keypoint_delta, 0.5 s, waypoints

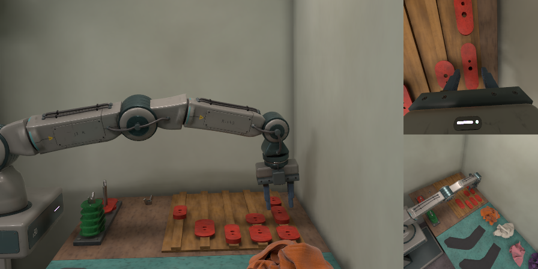R 201 424 1400, 9 98 17, 100 -8 -2, 50. Base. Camera 478, -1 16 99, 100 3 0

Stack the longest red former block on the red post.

R501523502500500501500500504 B500500500
